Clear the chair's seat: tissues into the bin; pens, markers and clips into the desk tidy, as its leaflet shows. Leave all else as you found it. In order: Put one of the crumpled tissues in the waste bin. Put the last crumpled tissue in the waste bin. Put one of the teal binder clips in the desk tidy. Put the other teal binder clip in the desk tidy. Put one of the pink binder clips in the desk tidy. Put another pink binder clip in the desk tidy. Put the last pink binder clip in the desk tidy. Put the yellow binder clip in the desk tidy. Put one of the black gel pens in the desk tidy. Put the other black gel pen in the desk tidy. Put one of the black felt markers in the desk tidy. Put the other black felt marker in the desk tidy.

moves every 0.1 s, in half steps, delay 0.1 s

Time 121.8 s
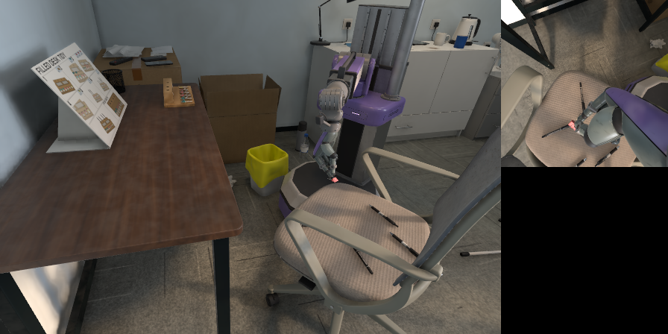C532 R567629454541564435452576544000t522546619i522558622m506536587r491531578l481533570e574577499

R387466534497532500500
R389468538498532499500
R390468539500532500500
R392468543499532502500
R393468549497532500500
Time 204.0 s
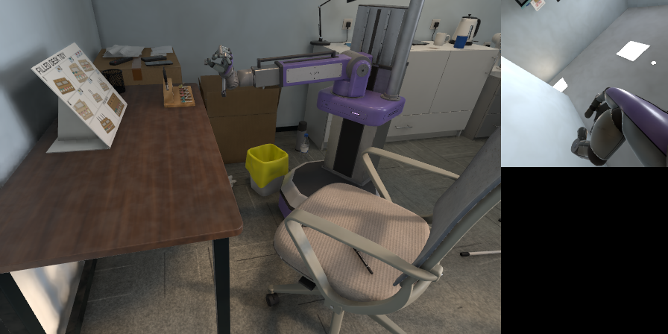C532 R465557531428454447569447451006t518530604i518565605m506536587r491532578l482533570e504589581

R586468474446504487500
R566480479448506481500
R542500477452506476500
R519516474454506470500
R507536469458508466500
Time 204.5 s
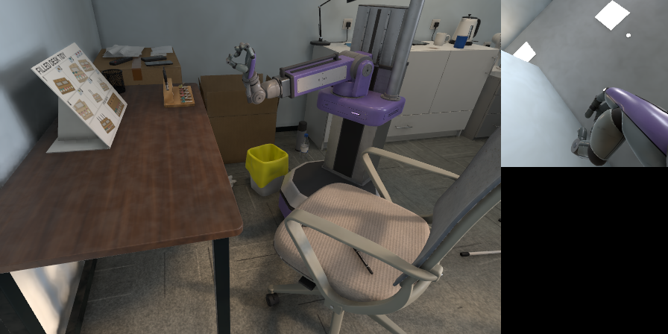C532 R483552525418449474556420480006t518530604i518565605m506536587r491532578l482533570e529594561

R505550465462508461500
R506566461467508455500
R510580456472508452500
R515590453477506450500
R521596452482504449500
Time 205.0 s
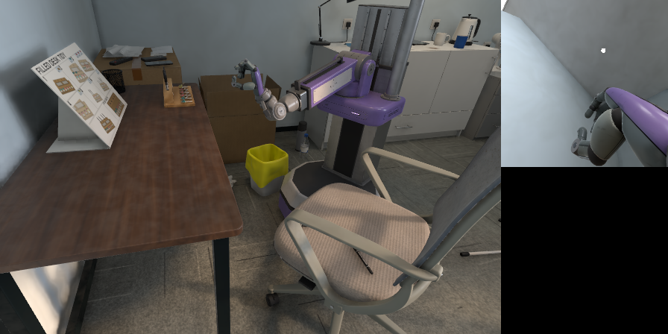C532 R485570516402480492519402506006t518530604i518565605m506537587r491532578l482533570e544601540

R528600450487502450500
R533600450491500451500
R537598445492500452500
R538594441496498455500
R538588435496496458500
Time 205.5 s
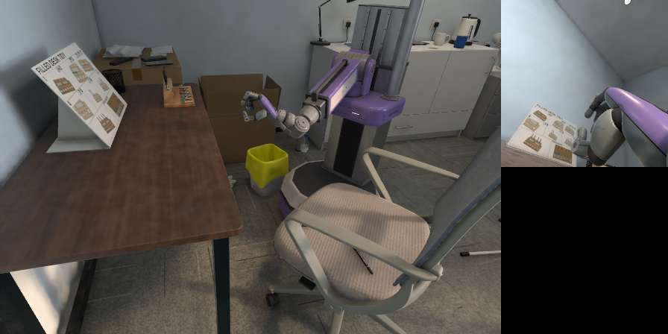C532 R493599501403523493476404516006t518530604i518565605m506537587r491532578l482533570e561607525

R539582431496496461500
R541576425498494462500
R545572423499492463500
R551570423499492463500
R553568422499492466500
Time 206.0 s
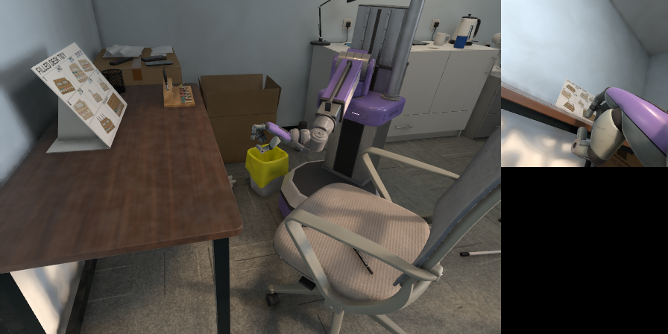C532 R504621483415552488447417517006t518530604i518565605m506537587r491532578l482533570e572611509

R559564424499490466500
R564562425501490467500
R570560428501490467500
R573558430503488468500
R577556434503488468500
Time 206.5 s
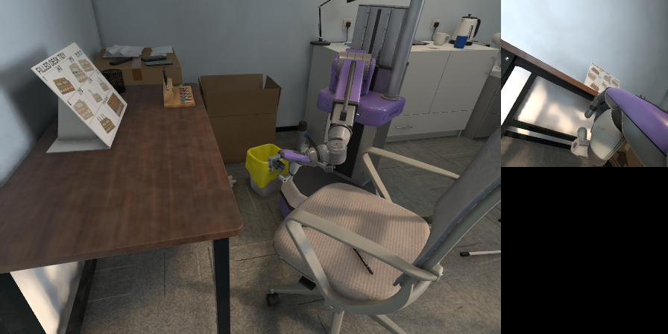C532 R524642459438577482421439511006t518530604i518565605m506537587r491532578l482533570e582613494

R580554437501488470500
R585550438501488470500
R588548440503488471500
R590546444503488471500
R593544447503486471500
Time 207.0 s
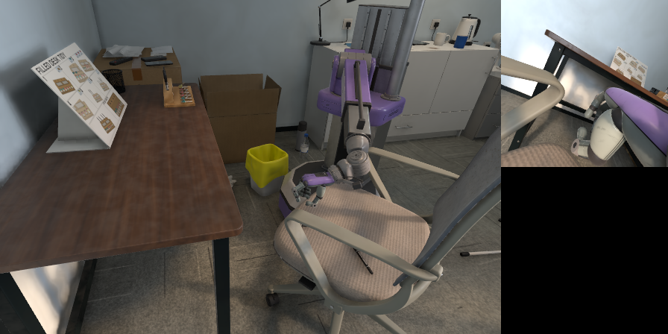C532 R548657442463590478408462500006t518530604i518565605m506537587r491532578l482533570e595616481

R596540449504486473500
R597538451503486474500
R601536453502486473500
R602534457503486474500
R601534462503486474500
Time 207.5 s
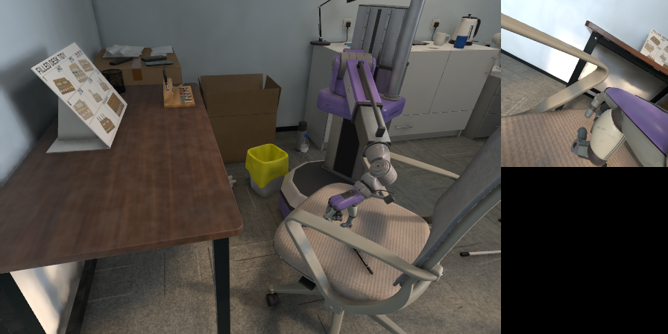C532 R576669428488597478402485487006t518530604i518565605m506537587r491532578l482533570e608618471

R596538465503486477500
R566544479503490484500
R529548493500496490500
R506534499
R499512502
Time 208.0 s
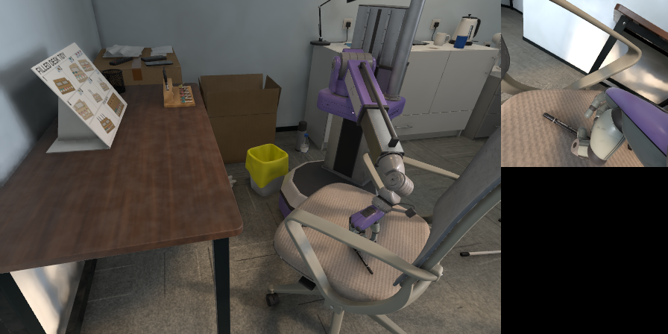C532 R594681421504598480402500479006t518530604i518565605m506537587r491532578l482533570e619624465

hold
hold
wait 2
R497498503
hold
hold
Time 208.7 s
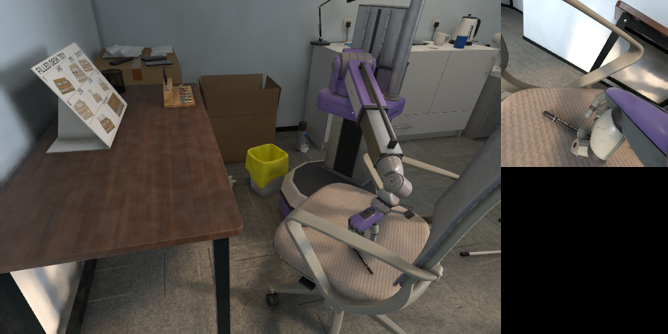C532 R594682422505598480402500479006t518530604i518565605m506537587r491532578l482533570e618625465

R499498502
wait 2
R500508500
R500522500500498500500
R499530502
R499532502499498502500
R499530502
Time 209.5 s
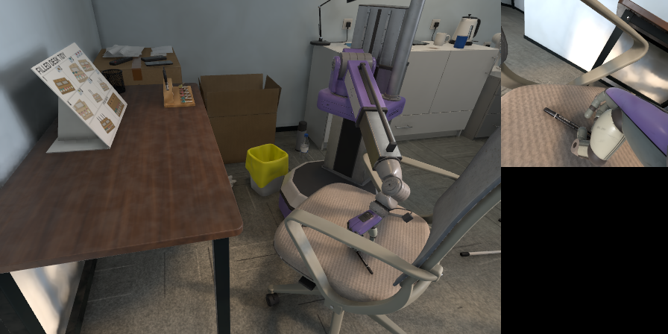C532 R594686422505598480402500478006t518530604i518565605m506537587r491532578l482533570e618629465

R500526500
R499516502
hold
hold
hold
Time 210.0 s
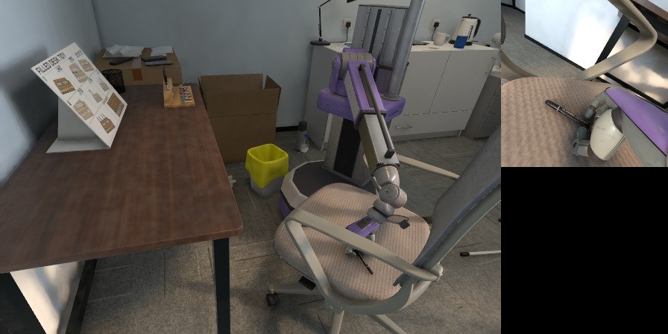C532 R594692422504598480403499478006t518530604i518565605m506537587r491532578l482533570e618634465

R502500501t500501500
Ri500501500
R500502500
Rt499500500
R499502502
hold
Ri499500501
hold
Rt500503500i500498500
Rt500505500i501496499
hold
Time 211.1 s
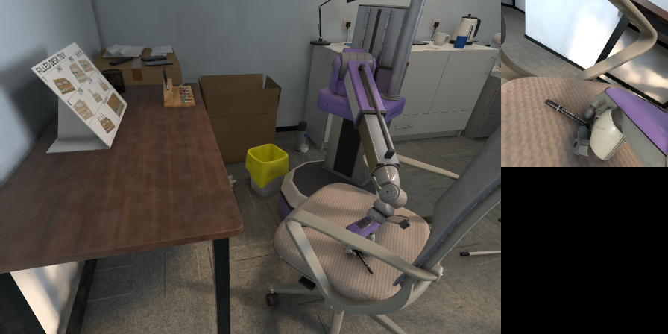C532 R594692422504598479403499478004t518532604i518564604m506537587r491532578l482533570e618634465

Ri501496500
Ri500496500
Rt500501501i500496500
Rt500502501i501496499
Rt500503501i501495499
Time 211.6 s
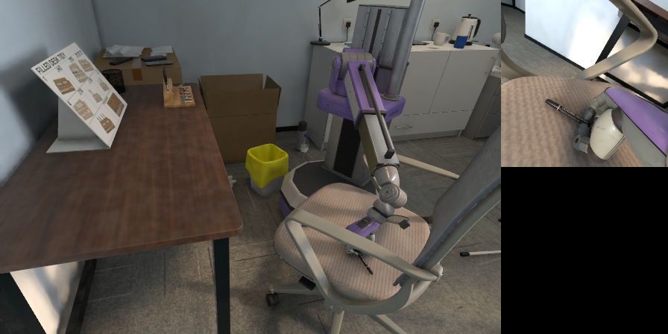C532 R594692422504598480403500478000t518536603i519558604m506537587r491532578l482533570e618635465

R500502500t500501500i500499499l501500500
Rt500503498i500497498m500499497r500499496l501499498
Rm500498496l502499496
Rt500504498i501495497m500498496r500499496
Rm500498496r500499496l502499496
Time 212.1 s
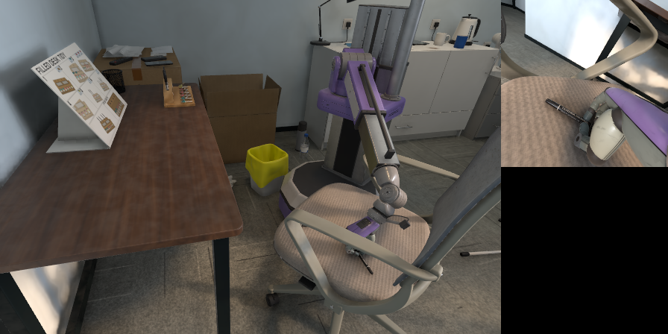C532 R594693422504598480403500478000t518538603i519557603m507535584r491531575l483531567e618635465

Rm500498496r500499496l501499496
Rt500503499m500499496r500499496l501499496
R497492500t500505498i501493497m500499496r500499496l501500496
R497468500t500506497i501492496m500499496r500499496l501500497
R498440506t500504498i501494497m500499496r500499496l501500497
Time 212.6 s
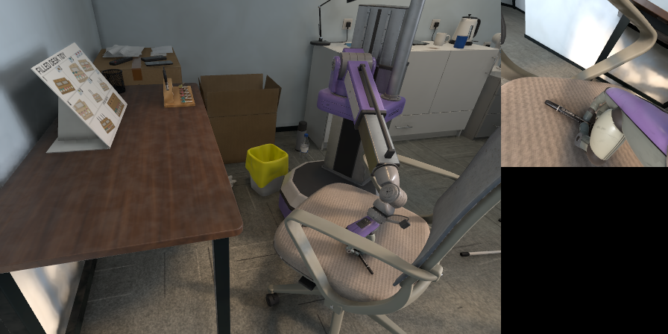C532 R594691422504598480403500478000t518538603i519556604m507533578r492529570l483530561e618634465

R492416522499500502500t501502498i501497498m500499496r500499496l500500498
R484404541497502503500m500500497r500500496l500501499
R474408567495504506500t500503498i501496498l500501501
R467416584494504508500i501495497m500500499
R464418592492506509500t500504497i501494496m500500498r500500497l501500500
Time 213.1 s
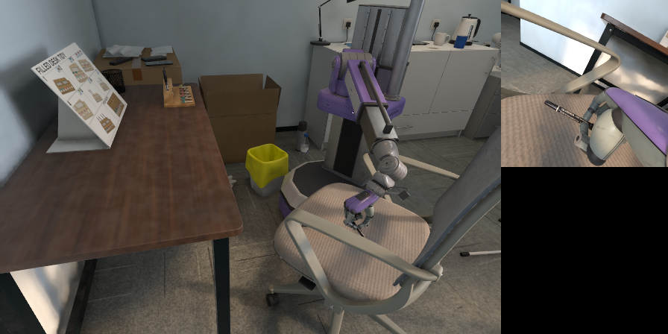C532 R589669432501597477402496480000t518538603i520557604m507532573r492529566l483531558e616616475

R458422589491506511500t501505497i501493496
R446426585491508514500t501506496i501493496m500500498
R434430578492512516500t501507496i501492496
R419432561492514522500i501493496
R408434546491516526500m500500499
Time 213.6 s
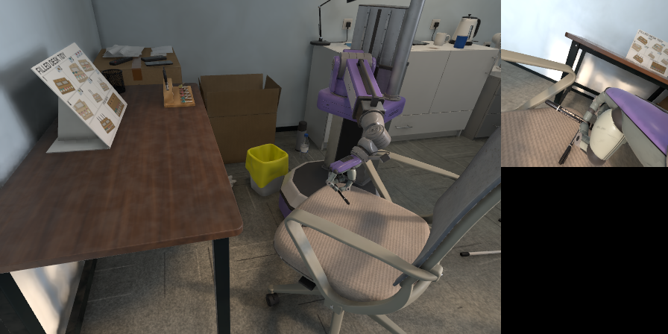C532 R574648454487594469402483488000t518538603i519556603m507532571r492529565l483531557e610602500

R400438537492518529500
R398440530493518531500
R398438527493518531500
R399436528492516532500
R402436531493516533500
